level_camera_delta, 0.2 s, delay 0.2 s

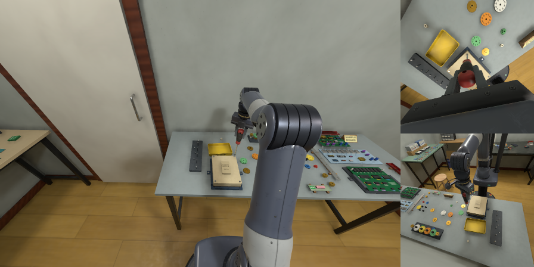R 215 470 551, 1 100 1, 88 0 -47, 31. Base. Camera 1505, 0 64 77, 100 0 0

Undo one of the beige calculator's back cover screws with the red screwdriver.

R499500499501607501491 B500500500
